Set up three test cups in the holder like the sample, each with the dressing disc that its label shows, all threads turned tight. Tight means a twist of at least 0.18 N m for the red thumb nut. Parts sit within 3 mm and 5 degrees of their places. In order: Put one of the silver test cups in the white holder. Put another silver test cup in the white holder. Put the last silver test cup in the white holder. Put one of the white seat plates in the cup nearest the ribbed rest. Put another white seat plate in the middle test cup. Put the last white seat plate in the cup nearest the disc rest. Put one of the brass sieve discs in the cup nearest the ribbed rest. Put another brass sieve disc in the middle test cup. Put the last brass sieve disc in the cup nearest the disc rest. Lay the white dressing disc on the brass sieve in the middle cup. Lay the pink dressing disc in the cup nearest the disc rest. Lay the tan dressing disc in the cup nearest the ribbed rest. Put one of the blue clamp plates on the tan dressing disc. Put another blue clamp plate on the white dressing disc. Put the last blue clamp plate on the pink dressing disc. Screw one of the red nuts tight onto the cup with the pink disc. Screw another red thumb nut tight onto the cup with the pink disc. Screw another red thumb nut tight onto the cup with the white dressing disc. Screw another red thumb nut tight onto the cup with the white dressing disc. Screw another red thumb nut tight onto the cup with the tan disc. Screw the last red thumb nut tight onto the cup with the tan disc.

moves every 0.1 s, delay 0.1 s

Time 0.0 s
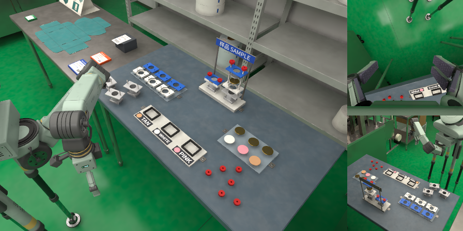C546 R435674345500600500463500593120e423641430

hold
B502498502
B506494507
B512489514
B519483522
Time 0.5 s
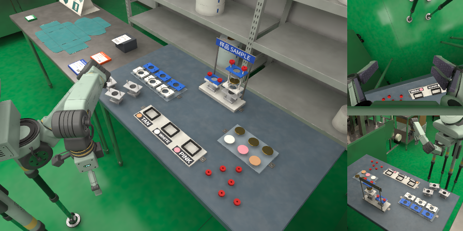C546 R437673346500600500462500593120e424641431

B525478528
B530473535
B535469540
B539465545
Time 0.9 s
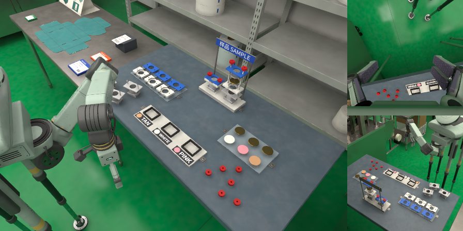C546 R452673352500600500454500589120e430641435

B542463548
B545461551
B546460551
B547459553
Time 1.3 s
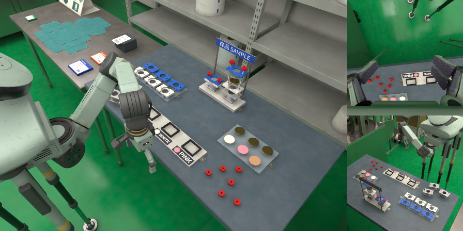C546 R475674365500600500442500581120e441641443

B547459554
B545461552
B543463549
B540465546
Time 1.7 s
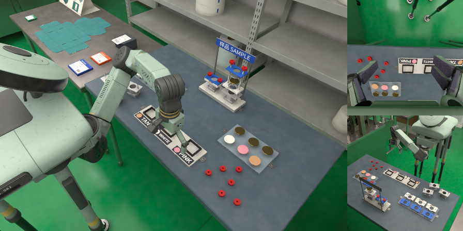C546 R497674382500600500430500571120e452641454

B537467542
B531472536
B527476531
B521481524
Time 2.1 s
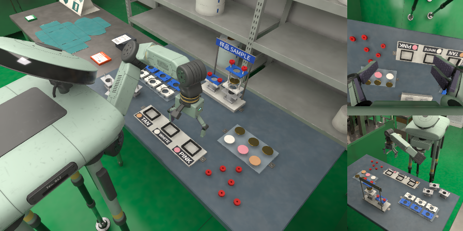C546 R512674398500600500422500562120e459641464

B515486518
B509491511
hold
hold
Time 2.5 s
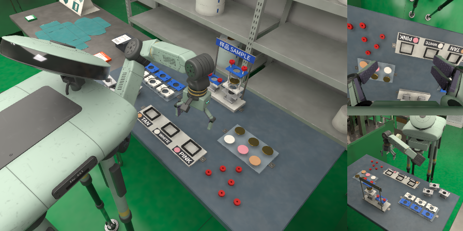C546 R517674404500600500419500559120e462641469

hold
hold
hold
R496500504500498500500
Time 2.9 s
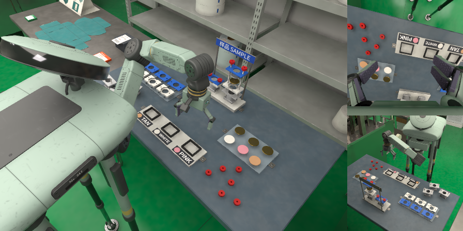C546 R517674404500600500419500559120e462641469

R491500510500495500500
R485501519500491500500
R479501526500487500460
R472501532500484500460
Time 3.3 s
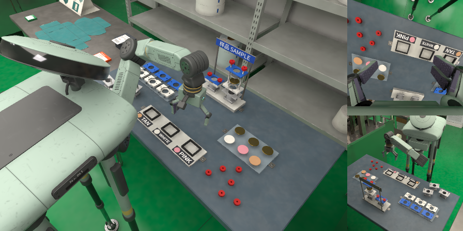C546 R512674410500600500414500550120e456643471

R470502534500482500460
R468503535500481501461
R468503534500482501500e451511504
R468502534500482501500
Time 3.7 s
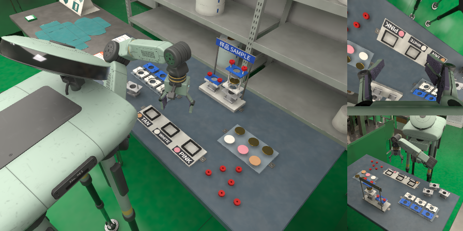C546 R501675423501600500404501529098e437648477

R467503534500481501500e449511497
R467503533501482501500e443503487
R466504533501481501500e441501481
R467503531500482500500e442498474
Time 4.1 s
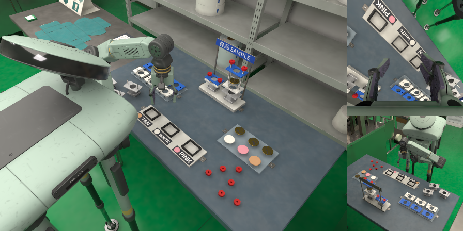C546 R485676439500600500400500499075e414652475

R467504531500482500500e449502475
R465505531501482501500e453502472
R464505531501481501500e455502468
R465505529500482500500e459498463
